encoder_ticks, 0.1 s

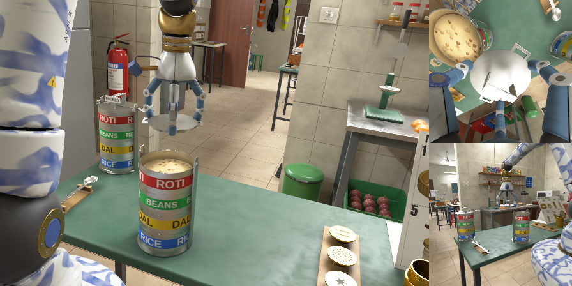R joints -17 17 -12 94 4 69 -23, 507 54 240, 2 0 -100, 89 45 1, 104, tips 0 -61 147, 52 30 147, -51 28 146. Torso joints 496. Base. Camera -127 -288 474, 87 33 -37, 39 -92 9
1858,2238,1909,3114,2091,2835,1785,104,0,-61,147,52,30,147,-51,28,146,496,0,0,2048

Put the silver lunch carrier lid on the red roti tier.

1852,2149,1888,3188,2074,2854,1879,89,0,-47,147,34,19,146,-32,19,145,496,0,0,2048
